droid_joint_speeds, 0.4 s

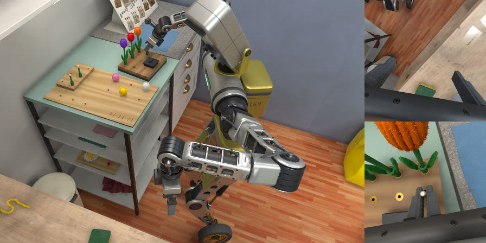R joints 78 113 -92 118 -114 51 44, 329 -551 73, 46 -26 -85, -48 -88 0, 7. L joints 28 115 -15 115 116 -94 16, 289 432 234, 0 0 -100, 0 100 0, 110. Torso joints 417. Base. Camera 342 889 1056, -11 -67 -74, -99 11 5

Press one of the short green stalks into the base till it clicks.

[0.01, 0.04, 0.08, 0.03, 0.07, 0.07, -0.04, 0.73, 0.04, 0.01, -0.04, 0.00, 0.00, 0.00, -0.02, 0.00, 0.000, 0.000, 0.000, 0.000]
